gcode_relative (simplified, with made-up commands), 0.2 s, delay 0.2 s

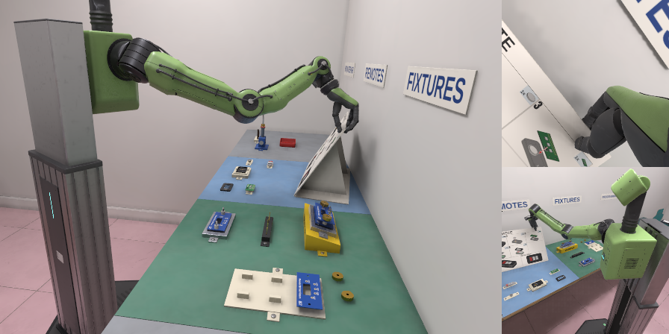R 550 -621 255, -18 -12 -98, 55 -84 1, 3, tips 16 34 124, 22 53 126, 4 52 125, -12 51 122. Base. Camera -530 -1069 475, 75 59 -31, 63 -78 4

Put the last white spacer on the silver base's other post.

G91 G1 X-3.1 Y-0.6 Z-0.1 A-1.1 B1.5 C1.7 S0.0
